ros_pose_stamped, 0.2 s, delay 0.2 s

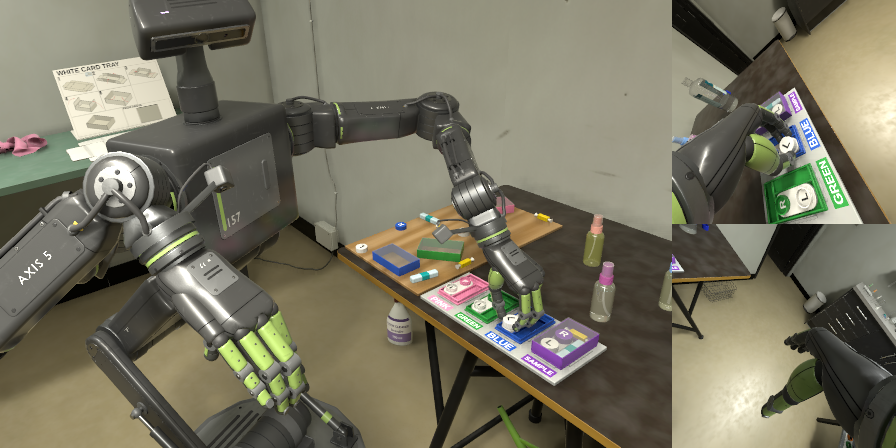R 380 -328 249, 0 0 -100, 100 0 0, 96, tips 15 -12 123, 21 106 124, 4 106 125, -13 107 122, -28 104 102. L 526 159 35, -1 1 -100, -93 36 1, 21, tips 15 -30 124, 24 -66 125, 6 -66 125, -10 -43 56, -22 -42 51. Base. Camera 709 -628 620, -51 74 -44, 84 53 -8
right_pose: {position: {x: 0.3803, y: -0.3277, z: 0.2489}, orientation: {x: -0.707, y: -0.707, z: 0.000, w: 0.001}}
right_gripper: {position: 0.0960}
right_thumb: {thumb_x: 0.0149, thumb_y: -0.0120, thumb_z: 0.1231}
right_index: {index_x: 0.0211, index_y: 0.1056, index_z: 0.1242}
right_middle: {middle_x: 0.0039, middle_y: 0.1063, middle_z: 0.1253}
right_ring: {ring_x: -0.0126, ring_y: 0.1067, ring_z: 0.1216}
right_little: {little_x: -0.0282, little_y: 0.1043, little_z: 0.1022}
left_pose: {position: {x: 0.5258, y: 0.1590, z: 0.0346}, orientation: {x: 0.565, y: -0.825, z: -0.006, w: 0.001}}
left_gripper: {position: 0.0206}
left_thumb: {thumb_x: 0.0155, thumb_y: -0.0303, thumb_z: 0.1238}
left_index: {index_x: 0.0238, index_y: -0.0661, index_z: 0.1254}
left_middle: {middle_x: 0.0056, middle_y: -0.0656, middle_z: 0.1252}
left_ring: {ring_x: -0.0099, ring_y: -0.0430, ring_z: 0.0560}
left_little: {little_x: -0.0220, little_y: -0.0421, little_z: 0.0507}
base: {forward: 0.0000, left: 0.0000, turn_left: 0.000}

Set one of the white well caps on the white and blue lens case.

right_pose: {position: {x: 0.3805, y: -0.3282, z: 0.2485}, orientation: {x: -0.707, y: -0.707, z: 0.000, w: 0.002}}
left_pose: {position: {x: 0.5271, y: 0.1589, z: 0.0337}, orientation: {x: 0.319, y: -0.948, z: -0.001, w: 0.001}}
left_gripper: {position: 0.0058}
left_thumb: {thumb_x: 0.0162, thumb_y: -0.0457, thumb_z: 0.1189}
left_index: {index_x: 0.0228, index_y: -0.0572, index_z: 0.1232}
left_middle: {middle_x: 0.0057, middle_y: -0.0585, middle_z: 0.1230}
left_ring: {ring_x: -0.0101, ring_y: -0.0432, ring_z: 0.0559}
left_little: {little_x: -0.0216, little_y: -0.0421, little_z: 0.0506}
base: {forward: -0.0001, left: 0.0000, turn_left: 0.000}
